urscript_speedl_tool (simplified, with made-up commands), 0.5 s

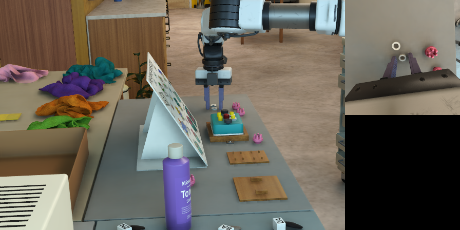R 114 484 1691, 0 100 0, 98 0 -20, 31. Base. Camera 497, -1 29 96, 100 4 0

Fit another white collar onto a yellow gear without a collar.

speedl(in_tool([0.000, 0.000, 0.003, 0.00, 0.00, 0.00]), a=5)
rq_move(228)
set_base([0.000, 0.000, 0.000])
